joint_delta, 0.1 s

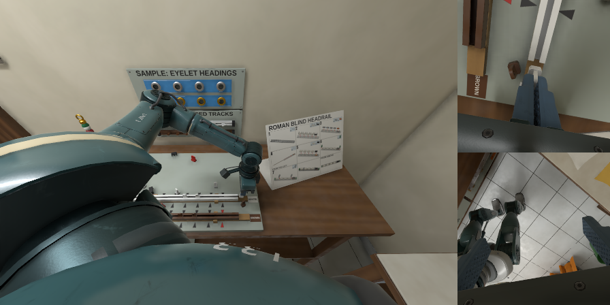R joints 168 73 -124 120 -50 115 -131, 267 -329 490, 0 0 -100, 0 -100 0, 110. L joints 81 49 -111 108 76 -70 13, 393 229 80, -5 5 -100, 76 65 -1, 3. Torso joints 481. Base. Head 40 43. Camera 93 53 614, 56 47 -68, 64 -77 0

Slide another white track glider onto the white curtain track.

R501499500499501501500500 L482491496484489514502497 E500500
